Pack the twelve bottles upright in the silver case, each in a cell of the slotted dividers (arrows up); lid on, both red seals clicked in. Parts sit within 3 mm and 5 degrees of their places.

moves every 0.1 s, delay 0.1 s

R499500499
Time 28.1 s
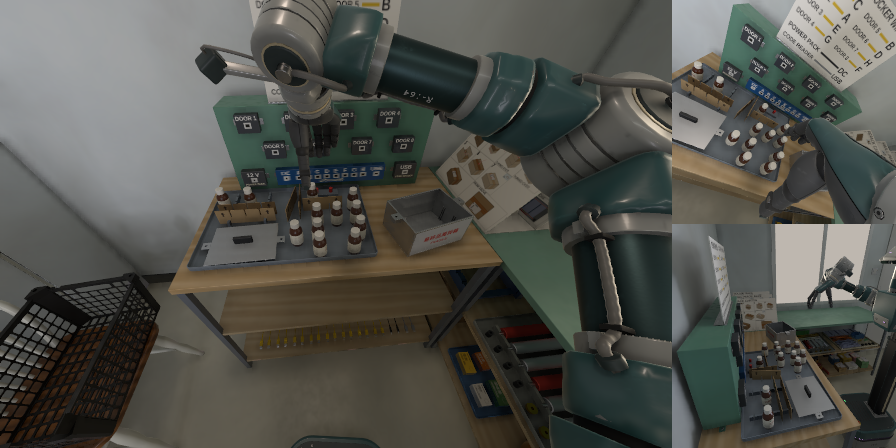C543 R487553346500600500504500600096t515488623i521606624m504606625r487607622l472604602e566525304

hold
Ri501500500r500489501l500498501
Ri502500500m501500500r500458494l502476507
Ri502500500m502500500r502437467l506446496
Rm502500500r503451448l507440468
Rr502479458l505463455
Rl501490466
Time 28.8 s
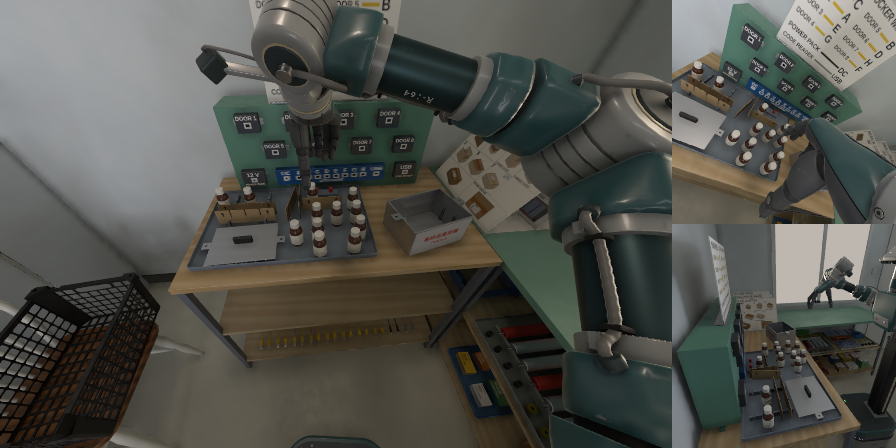C543 R487553346500600500504500600096t515488623i523605624m506606625r489542589l477548596e566525304

hold
Rr500500498l500502495
Rr500500498l500501497 B502503500
Rr500500498l501500498 B508509500
Rr500500498 B516519500
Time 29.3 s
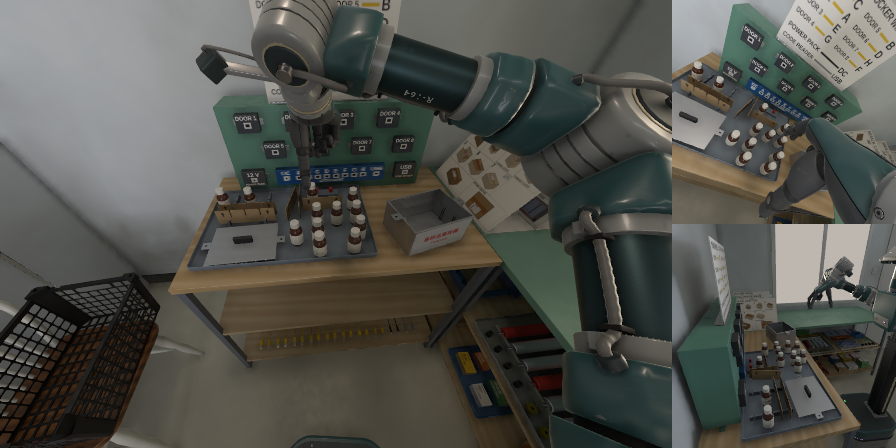C543 R487553346500600500504500600096t515488623i523606624m506606625r490539569l478539560e564525305

R496501501 B524528500
B531536500
Rr500501499 B537542500
B540546499
B541548499
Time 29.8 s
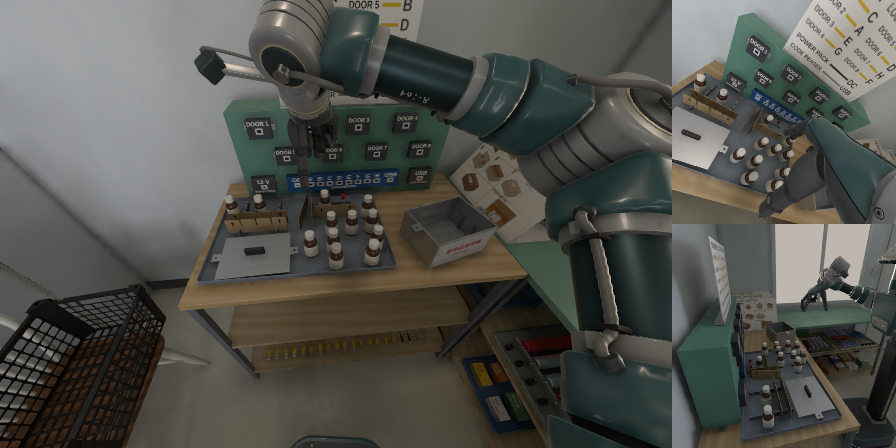C543 R486553346500600500504500600096t515488623i523606624m506606625r490540567l479539560e562525307

B542548499
B541547500
B538544500
B533539500
B528533500
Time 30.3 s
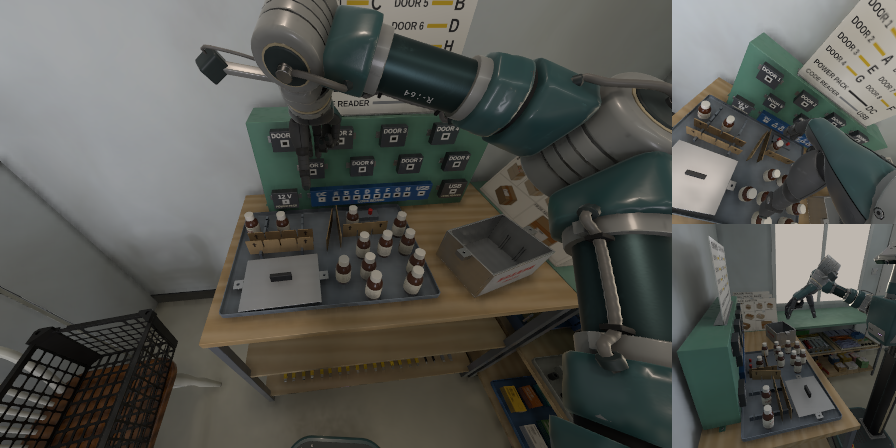C543 R487553346500600500504500600096t515488623i523606624m506606625r490540567l479539560e564524305

B521525500
B513516499
B505506499
hold
hold
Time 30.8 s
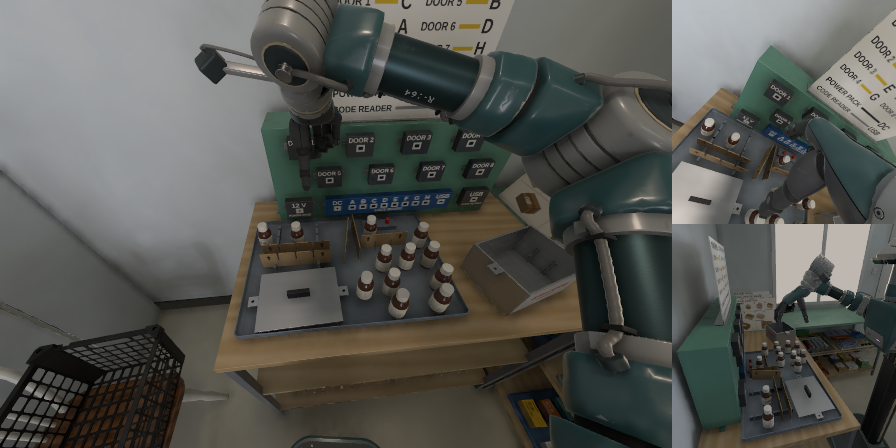C543 R487553345500600500504500600096t515488623i523606624m506606625r490540567l479539560e567524303

hold
hold
hold
hold
hold
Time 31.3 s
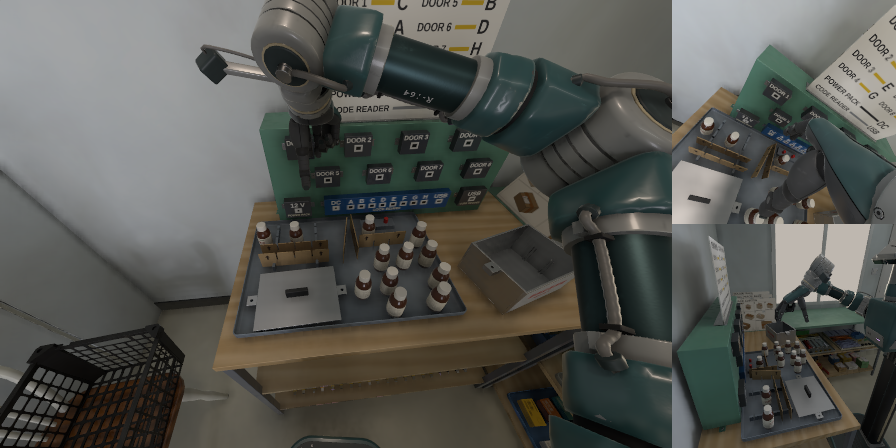C543 R487553346500600500504500600096t515488623i523606624m506606625r490540567l479539560e566524304

hold
R494500506t500505501i500492501m500495500
R489500514501499500500t500510501i500486501m500489500
R484501522502498500500t500511501i501486500m500488500
R483502526t500513500i501489500m500488500
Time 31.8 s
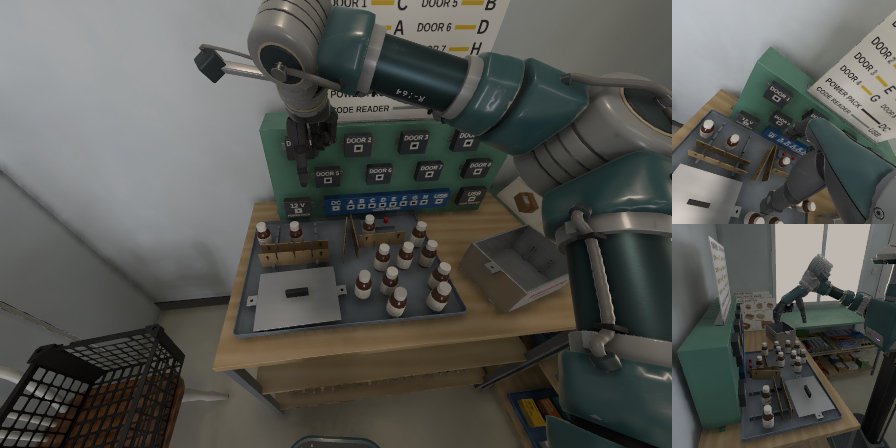C543 R484553350500600501503499600086t515495624i523594626m506598625r490540567l479539560e561525306

R484509523503499500500t500512500i500488500m500488500
R486518519504498500500t500512500i500487500m500488500
R489532515504497500500t500513500i500488500m500488500
R491544511504497500500t500511500i500488500m500488500
R493550508504498500500t500510500i500488500m500488500
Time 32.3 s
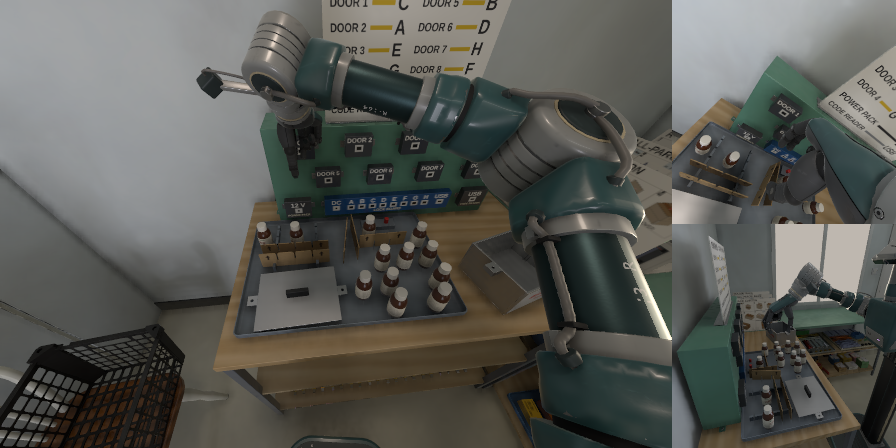C543 R477564362500600506499494600047t515515624i524575625m506579625r490540567l479539560e557532310

R495551505504498500500t500509500i500489500m500488500
R496551502504497500500t500510500i500495500m500488500
R497551501504497500500t500510500i500496500m500495500
R498552501503498500500t500504500m500496500
R498551500503498500500t500504500
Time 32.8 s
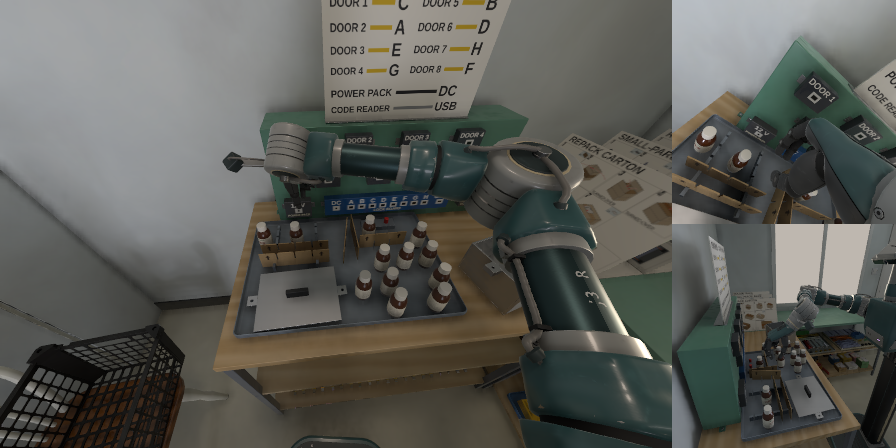C543 R475591365500599513494487599018t515529625i524562626m506563626r490540567l479539560e558546312

R499547499503497500500t500505499i499496499m500495499r500500499l500500499
R499541499503498501500t500502500i499500500m500499500l500501500
R499529499502499501500i500501500
R499518499501499500500
R499510499
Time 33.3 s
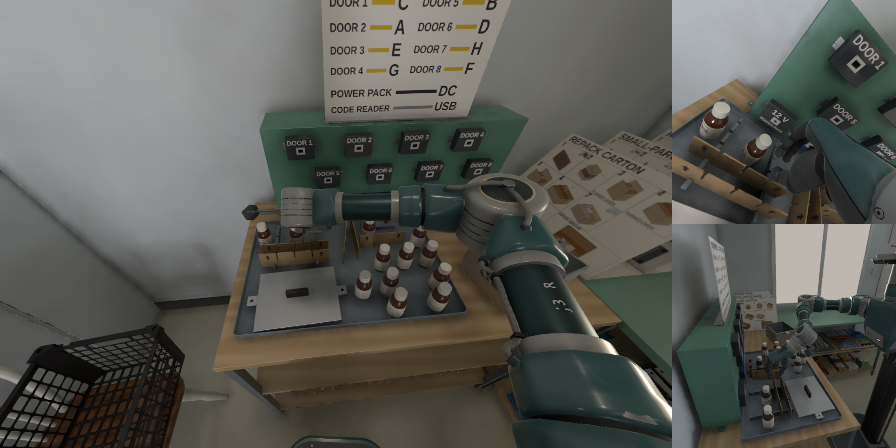C543 R475613365498599517491483598014t515532624i523561625m506561625r490540566l479539560e559556313

R499504499
R499501499
hold
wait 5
R499499498
hold
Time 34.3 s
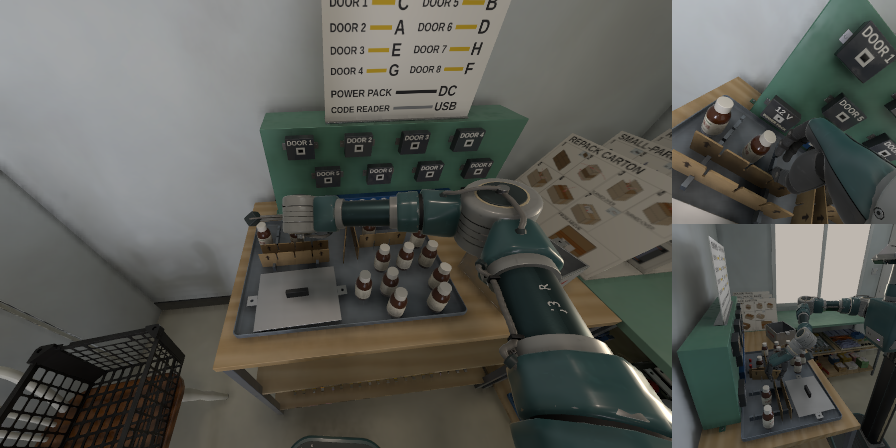C543 R475615365498599517490483598014t515532625i524561625m506561626r490540566l479540560e559557313

R499499498
hold
hold
R499509498
R499518497501499500500
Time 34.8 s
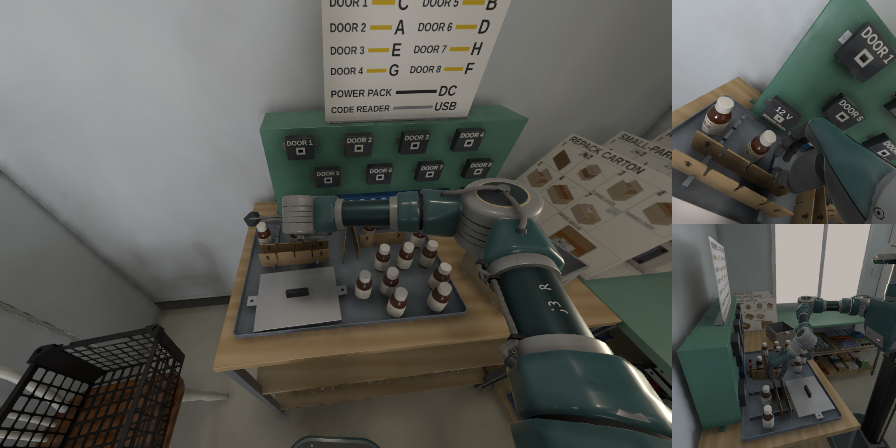C543 R475615365498599517490483598014t515532625i524561625m506561626r490540566l479540560e559557313

R499522497
R500521498t500503500i500497500m500497500
R499520499t500505500i500495500m500495500
R499517499t500505500i500495500m500494500
R499510499t500505500i500495500m500494500
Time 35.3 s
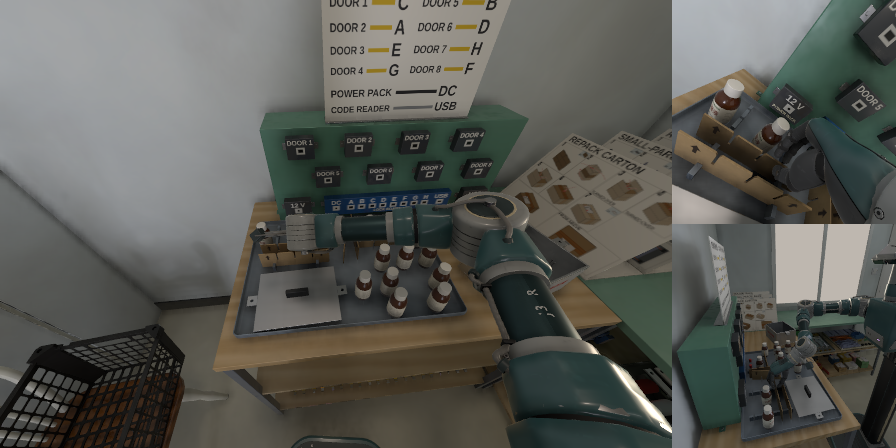C543 R475627365498598517490482598005t515536625i524557625m506556626r490540566l479540560e558564312

Rt500505500i500495500m500494500
Rt500505500i500495500
Rt500505498i499498499m500497498
Rt501514494i498495497m500494495r500500498l500500498
Rt502522490i498492495m499490493r500500497
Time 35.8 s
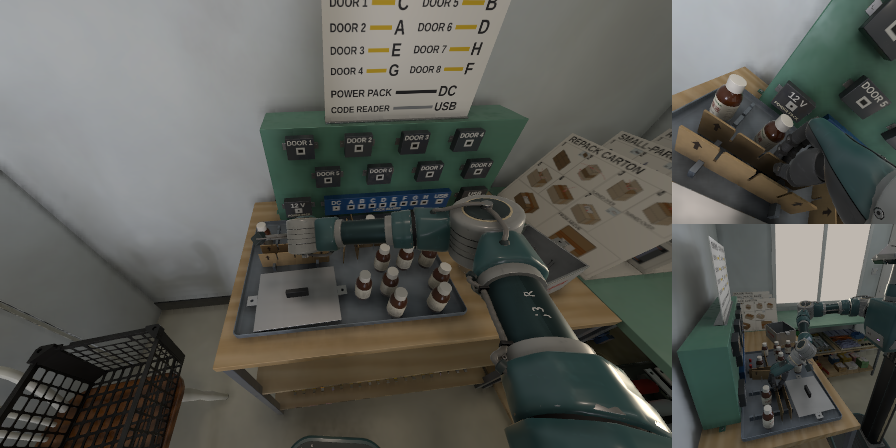C543 R475628365498598518490482598000t515539624i523553625m507553625r490540565l479540559e558564313

R499498499t503522490i498491496m499489494r500500497l501500497
R499491499i498490496r500500497
R499482499t502520491r500500497l501501498
R499472499r500500497l500500498
R500465499r500500497l500500498
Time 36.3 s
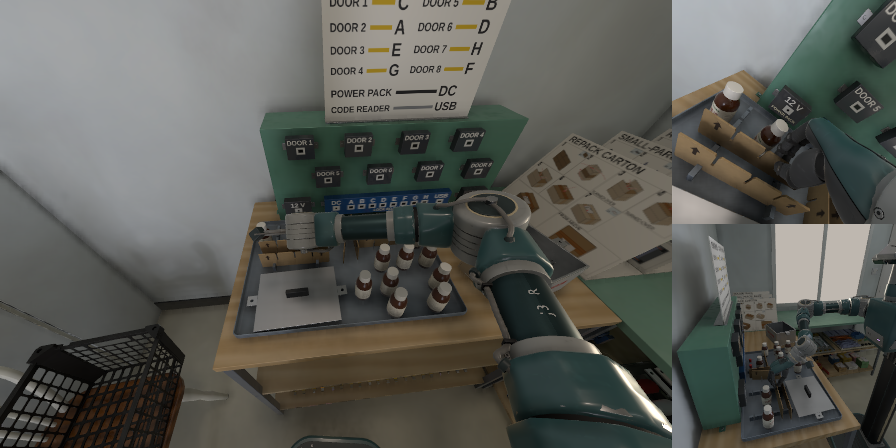C543 R474623364498598518490482598000t516540624i524553625m507553625r490540561l479540556e558562313

R499456499
R500450499r500501497l500501498e503478499
R506448495499500500500e510475496
R513451490e515476494
R523458483498500500500r500501499l500501498e525478490
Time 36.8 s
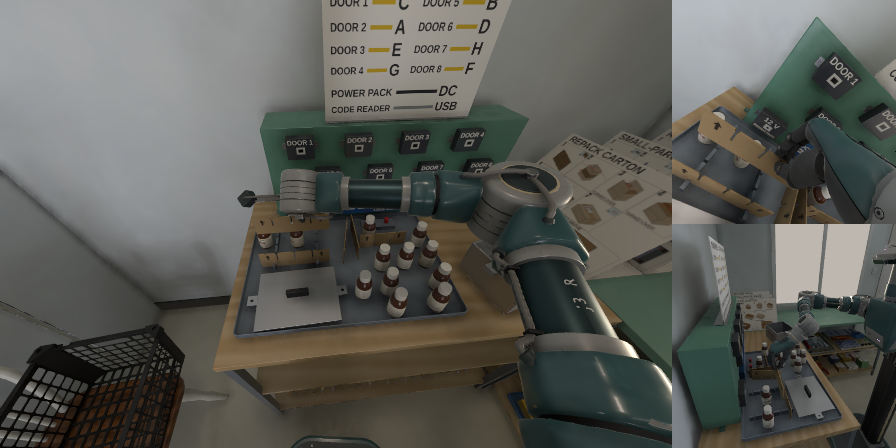C543 R478595362498599517490483598000t515540624i524553625m507553625r490541557l478541553e564547311

R532468477497499499500
R538477474497499499500
R540483472496499500500t503521491r499501499
R541486471496499499500
R541487471496498499500
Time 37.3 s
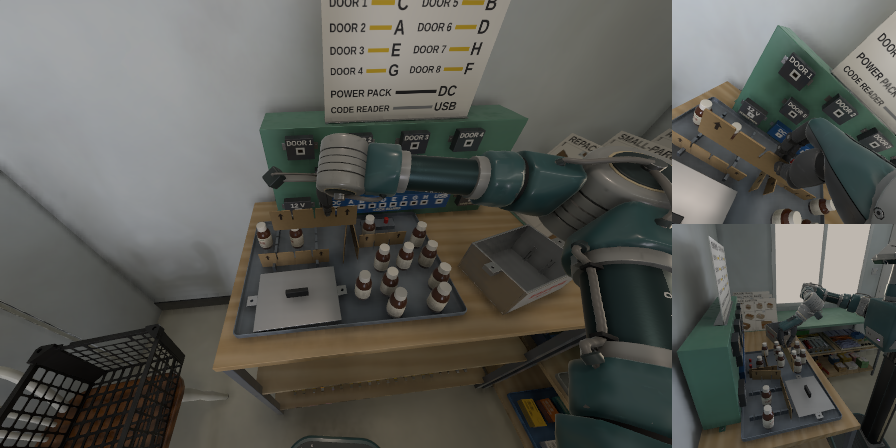C543 R496583350498599512488488599000t516540624i524553625m507553625r490542556l478542551e580541303

R538488472
R534489475497499499500
R524492482
R514496489498500500500
R506498494498500500500
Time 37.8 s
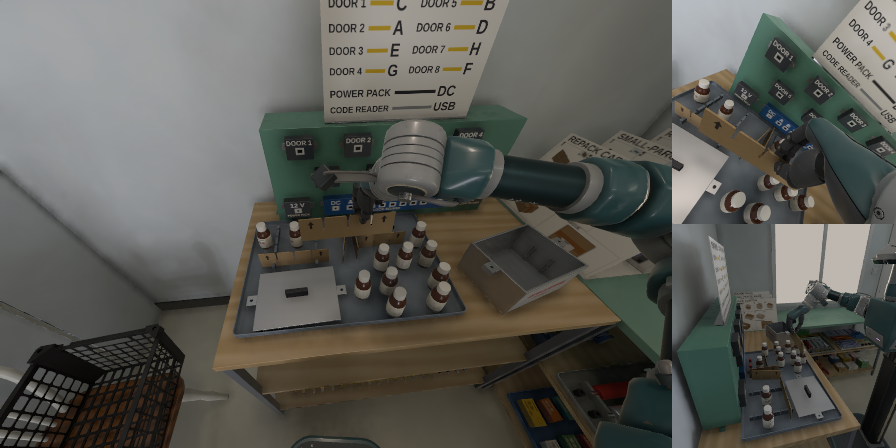C543 R514578338499600508486492599000t516540624i524553625m507553625r490542556l478542551e599540289

R503499497
hold
hold
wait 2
Ri498491496m498488493r500501500
hold
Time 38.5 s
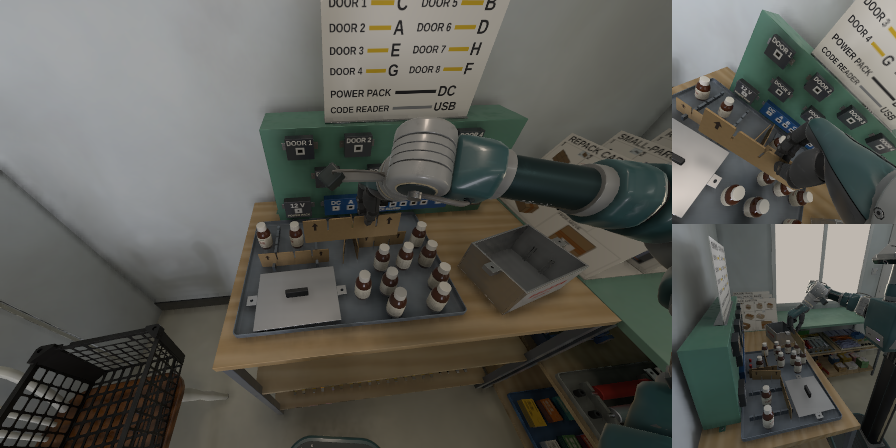C543 R515578337499600507486493599000t516540624i524553625m508553625r490542556l478542551e600540288

hold
R499496500500501502500
R501493501499502505500
R503489502497504509500
R505486503496506513500
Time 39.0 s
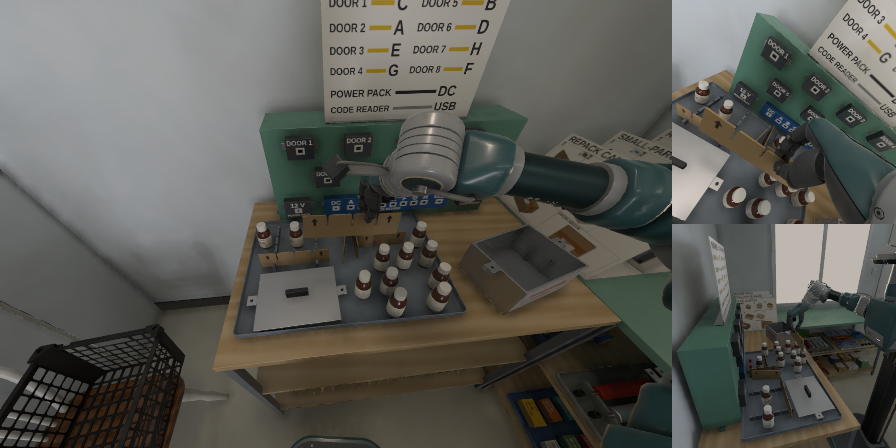C543 R516575338492600505490495599000t516540624i525553625m509552625r490543556l478542551e602540286

R506482505495509518500
R507478506493510522500
R508476506492511525500
R509475507492511526500
R510476507492511527500i497492497m496488493
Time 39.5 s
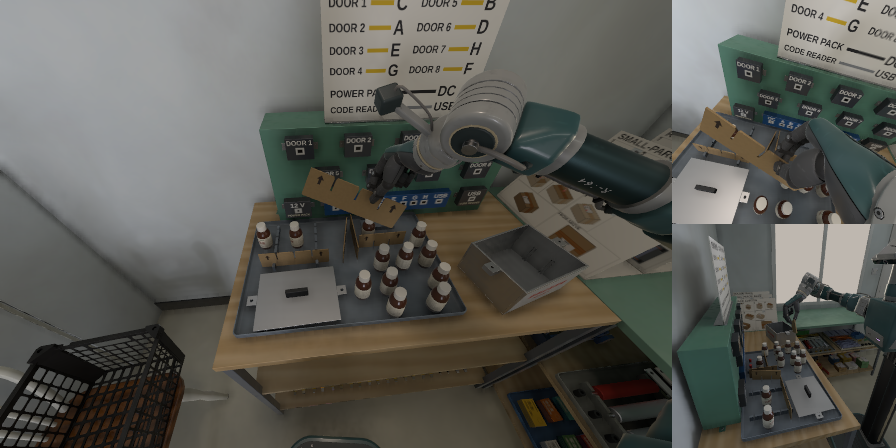C543 R519563341452588497508508599000t516540624i525553625m509552625r490543556l478542551e609545278

R510477506491511528500e515509479
R509479505491510529500
R509479505491510529500i498490496m500491496
R510481505490510529500
R510482505489509529500
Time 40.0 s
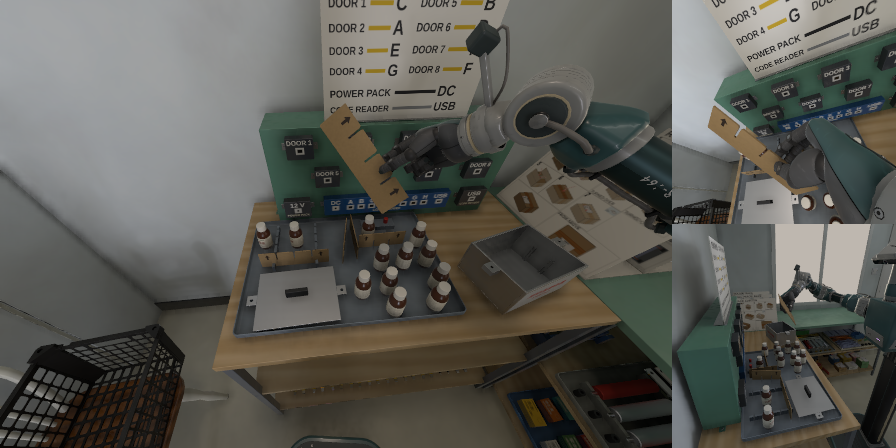C543 R523550345413550498516532593000t516540624i524554625m505552625r490543556l478542551e615550268

R509483505489508530500
R509485504489508530500
R509486503489507531500
R510487503488507531500
R510488503487506530500
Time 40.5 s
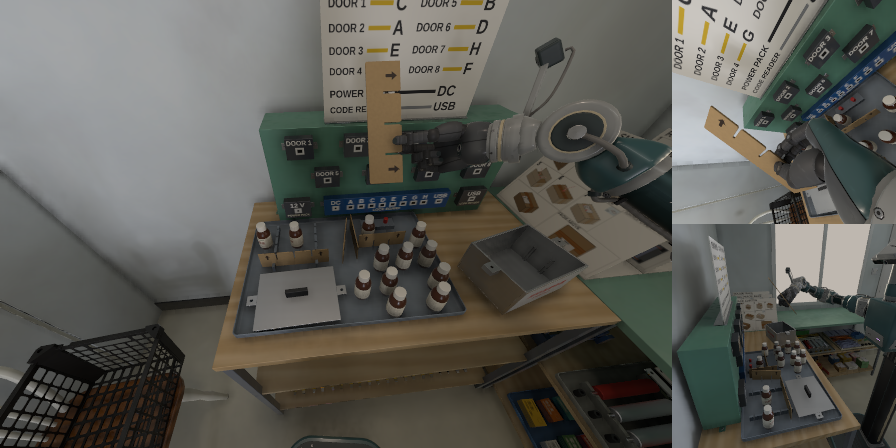C543 R528540348400495507502558581000t516540624i524554625m505552625r490543556l478542551e619557259

R509489502487505530500
R509490501487505530500
R509491501487504530500e504508487
R510493500487504530500
R510493500486503529500
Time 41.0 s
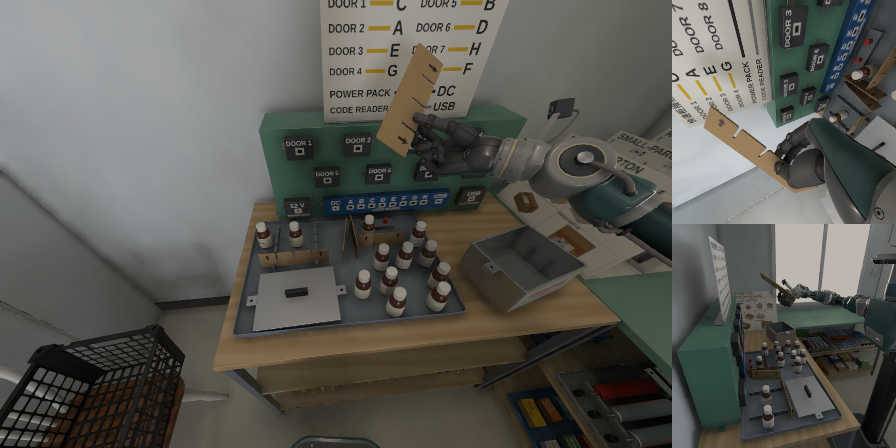C543 R535533350419445523471570566000t516540624i524554625m505552625r490543556l478542551e621562253

R510494500486503528500
R510495500486503528500
R511497498486502527500
R512497498486502527500
R513498498485502526500
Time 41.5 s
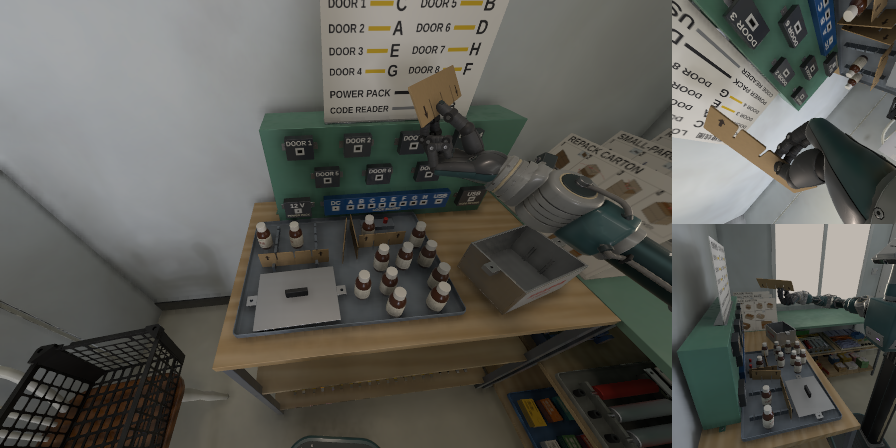C543 R543530351457422545438562549000t516540624i524554625m505552625r490543556l478542551e621571249

R513499498485502525500
R514500497486503524500t502520492m500490495
R515502497486503523500
R516503496486503523500
R517504496486504522500
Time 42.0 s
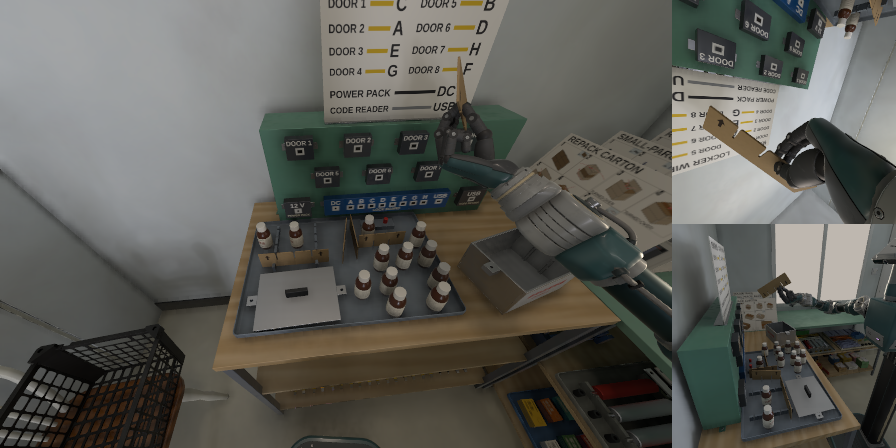C543 R554531351495427568417541538000t516540624i524553625m506552625r490543556l478542551e619582244

R518506496485504522500
R519506496485504521500
R520508495486505520500
R521509495486505520500
R522510495485506520500e498509490
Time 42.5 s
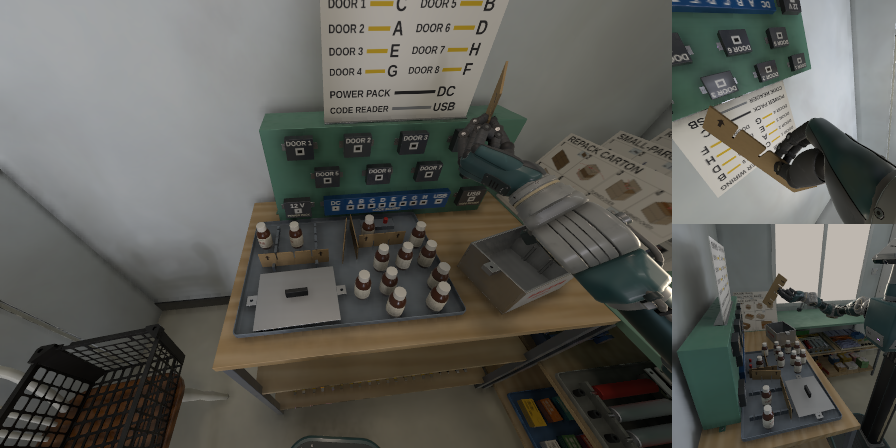C543 R567536349525453584408516537000t516540624i524553625m506552625r490543556l478542551e618588239

R523511495485506519500e498507491
R524513495485507518500
R525514495485507518500
R525515495485508519500
R527517495485509519500
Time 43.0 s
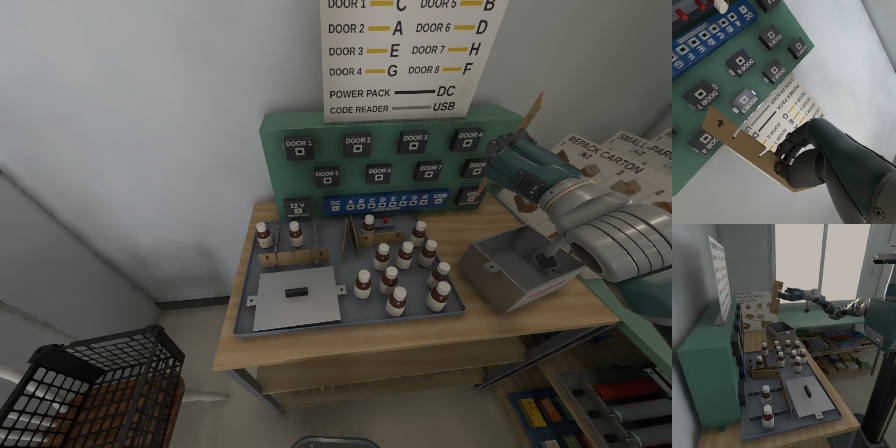C543 R582546347546491588411495546000t516540624i524553625m506552625r490543556l478542551e617590235

R528518495485509518500
R528518495484509518500
R528519495484510519500
R529520495483510520500
R531522495483511521500
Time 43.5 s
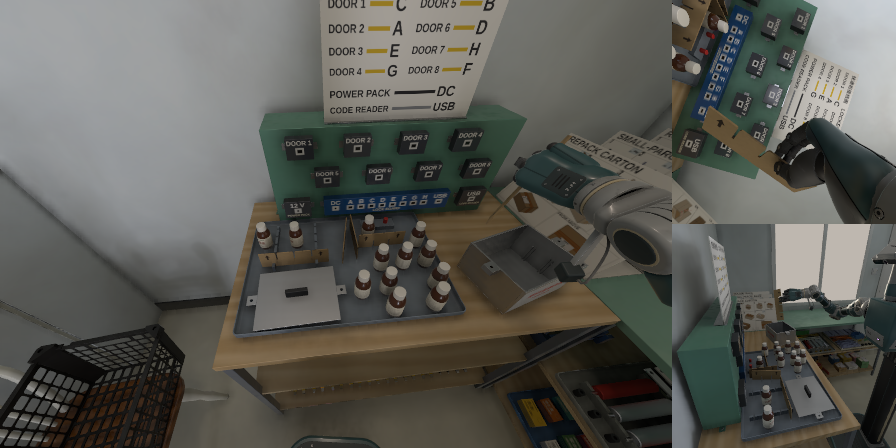C543 R599558345556536575425482564000t516540624i524553625m506552625r490543556l478542551e618589232

R532522494483511521500
R532523495483512522500
R533523495482513524500
R534524495482513525500
R534525495482513526500
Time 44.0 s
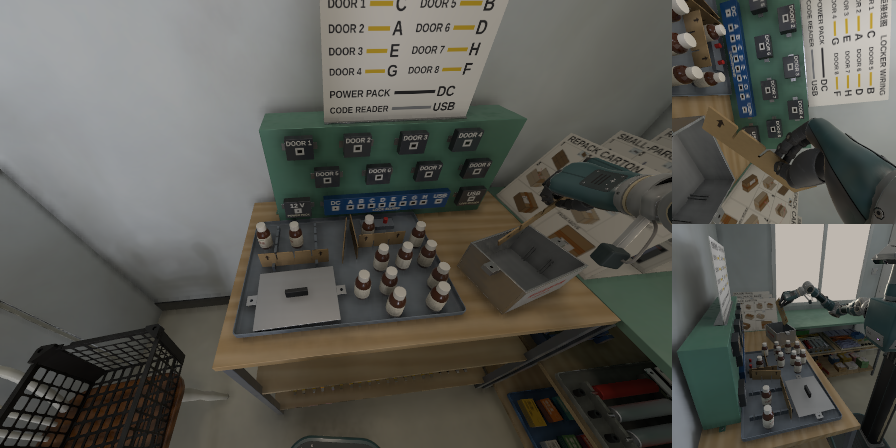C543 R617574341543579544451479584000t516540624i524553625m506552625r490543556l478542551e620583233

R534525495482514526500
R532523496483514526500
R528520496486513523500
R523516496489511519500
R515511496492508514500
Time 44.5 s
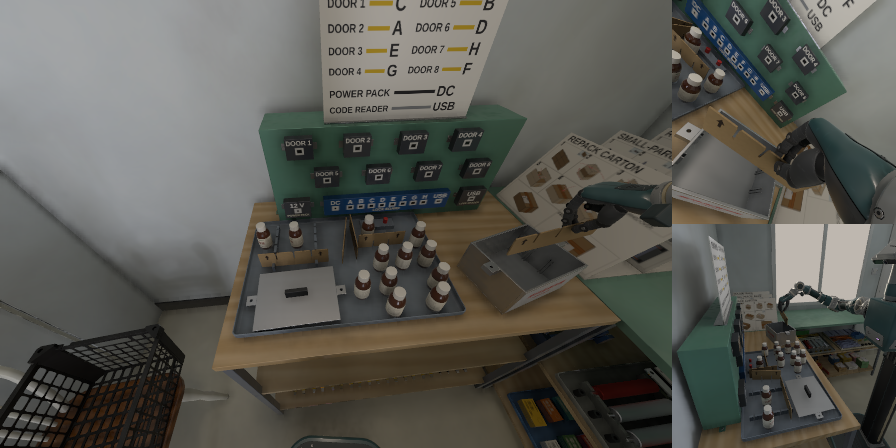C543 R632587339507599512480490597000t516540624i524553625m506552625r490543556l478542551e622573236

R509507497495506509500
R504503498498503504500
R500501499t501520491
hold
hold
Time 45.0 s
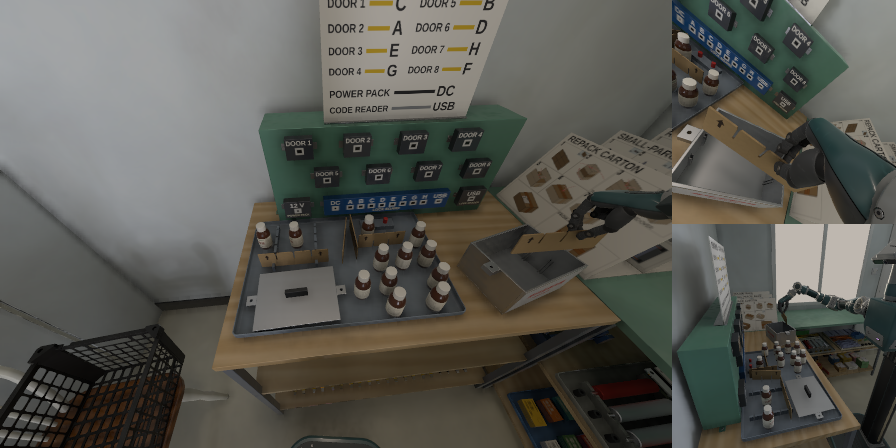C543 R634589338499600507486493599000t516540624i524553625m506552625r490543556l478542551e622572237

hold
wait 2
R499520502503497501500
R500539504506494503500
R500538503504495502500
R500522500502497500500
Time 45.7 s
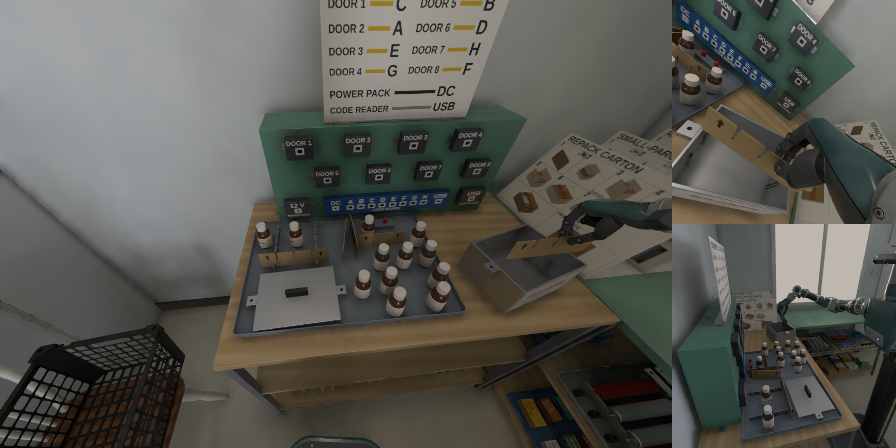C543 R634600340496599512481488597000t515540624i524553625m506552625r490543556l478542551e620581237

R498512500501494500500
R497510501500490500500
R498510502500488500500
R499510502500488500500
R499511501500492500500
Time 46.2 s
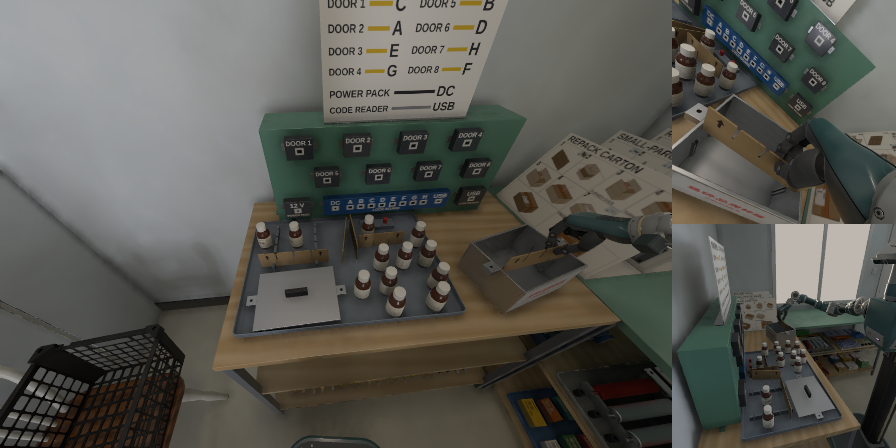C543 R634607341494599512466487593000t515540624i524553625m506552625r490543556l478542551e619584241

R498512500500496500500
R498509498
R499504498
R499501499
hold
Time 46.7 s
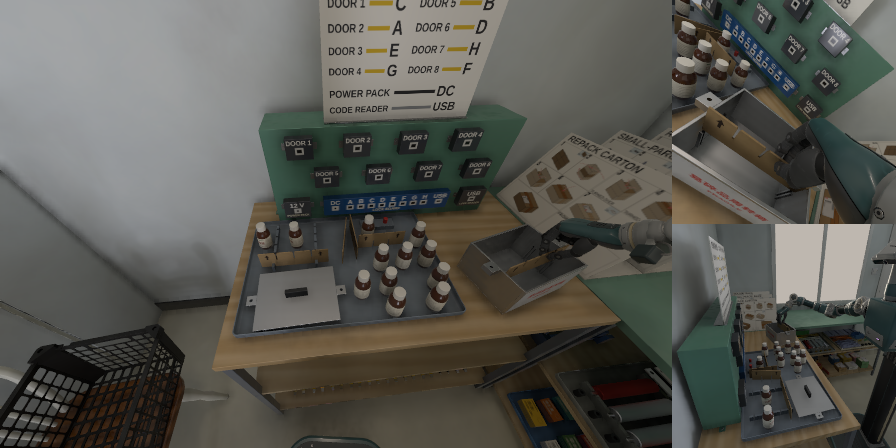C543 R634612341493599511460487591000t515540624i524553625m506552625r490543556l478542551e618586242

hold
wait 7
R499500499
R499501499
R499503499
R499504498
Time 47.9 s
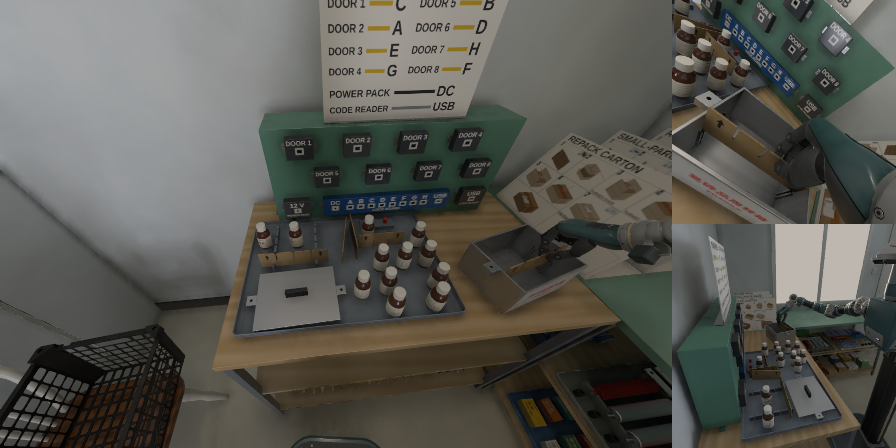C543 R634612341494599512460487591000t515540624i524553625m506552625r490543556l478542551e618586242

R499505498
R498505499
R498505499
R499505499
R499504498
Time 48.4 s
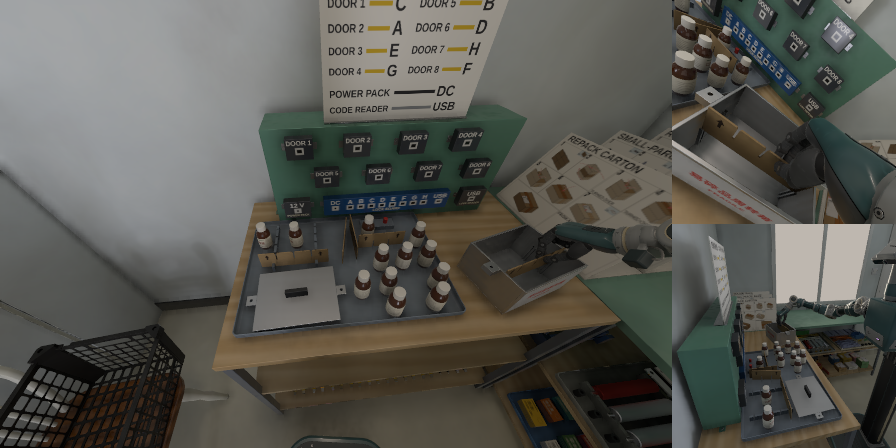C543 R634616341493599512460487591000t515540624i524553625m506552625r490543556l478542551e617588242

R499504498
R499504499
R499504499
R499504499
R499504499
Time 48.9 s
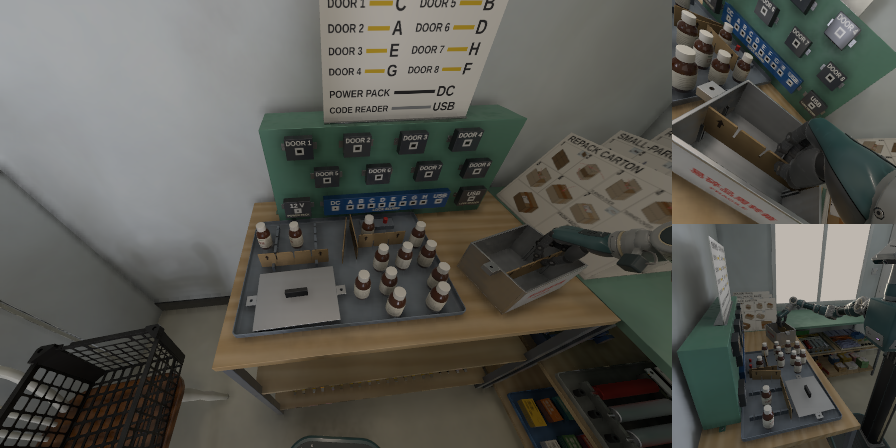C543 R634619341493599511460487591000t515540624i524553625m506552625r490543556l478542551e617589242

R498505499
R498505499
R499504498
R499504498
R498505499
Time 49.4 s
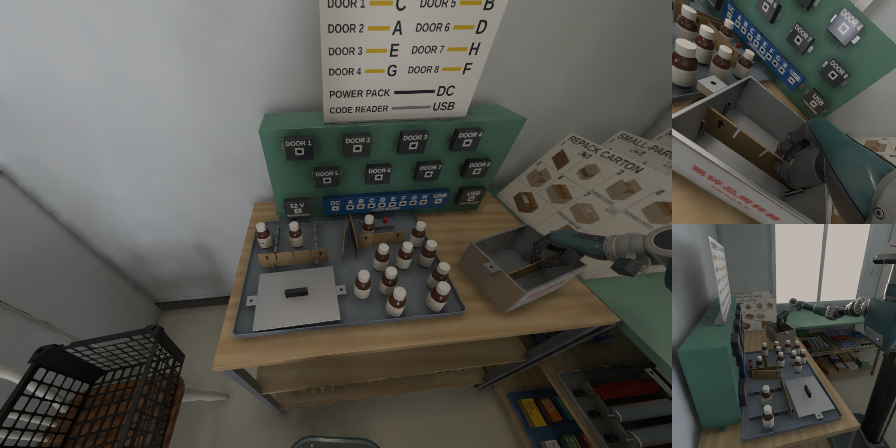C543 R634621341493599512460487591000t515540624i524553625m506552625r490543556l478542551e616590242

R498505499
R499504499
R499504499
R499504499
R499504498
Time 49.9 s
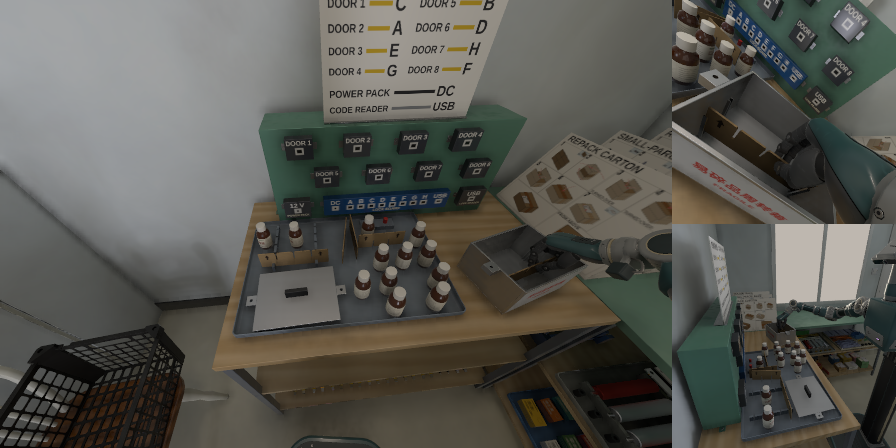C543 R634624342493599512460487591000t515540624i524553625m506552625r490543556l478542551e616591242

R499504498t501520492i497490495
R499504499
R499505499
R499505499
R498504499
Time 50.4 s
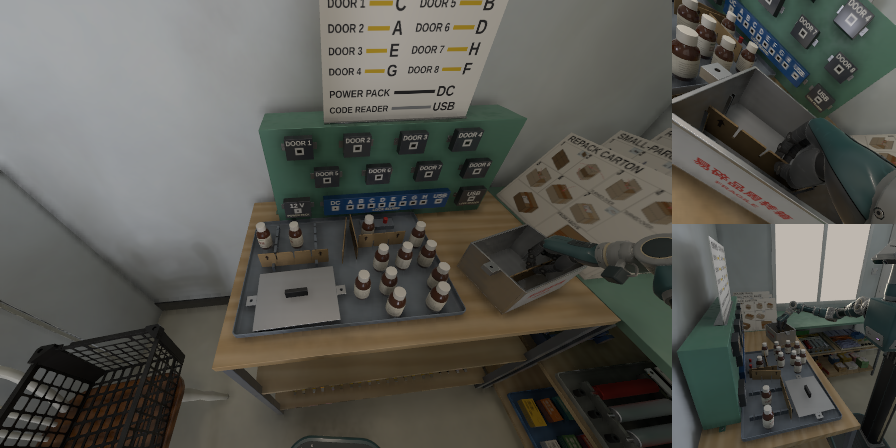C543 R634627341493599512460487591000t515540624i523553625m506552625r490543556l478542551e615593242

R498503499
hold
hold
R499501498499500500500t501510496i499495498m500495497
Rt500499500i500499500m500499500
Ri500501500m500501500
